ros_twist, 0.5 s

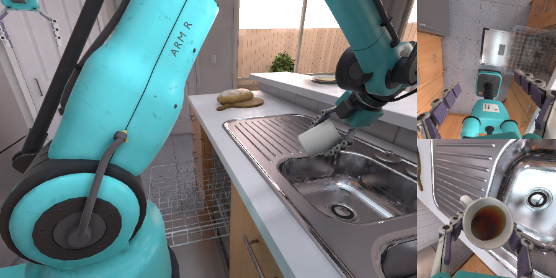R 292 -710 990, 56 7 -83, -83 -4 -56, 76. L 656 121 1263, 0 0 -100, 34 -94 0, 116. Camera -169 -276 1240, 90 -18 -40, -21 -98 -3

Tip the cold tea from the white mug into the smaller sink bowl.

right_twist: {linear: {x: 0.002, y: 0.001, z: 0.003}, angular: {x: 0.40, y: -0.29, z: -0.33}}
right_gripper: {position: 0.066}
left_twist: {linear: {x: 0.000, y: 0.000, z: 0.000}, angular: {x: 0.00, y: 0.00, z: 0.00}}
left_gripper: {position: 0.116}
